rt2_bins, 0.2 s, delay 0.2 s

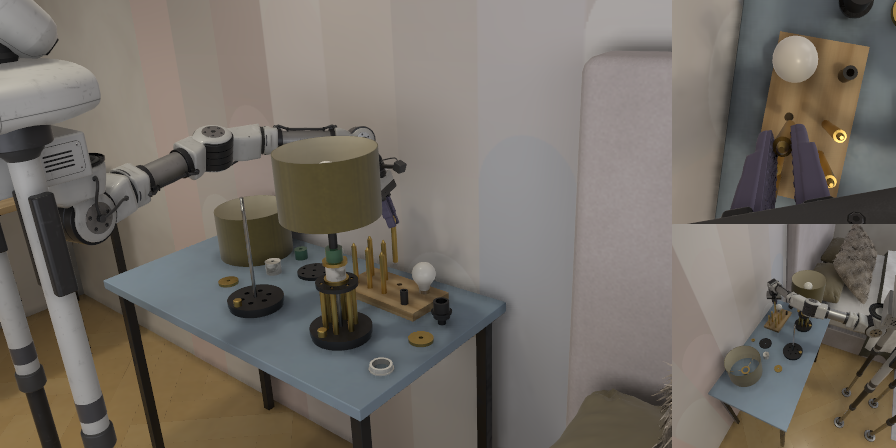R 943 -184 201, 12 -30 -95, -93 -36 0, 13. Base. Camera -259 -1215 802, 65 67 -35, 69 -72 -8

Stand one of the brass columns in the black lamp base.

0 117 140 141 128 128 125 255 128 128 128
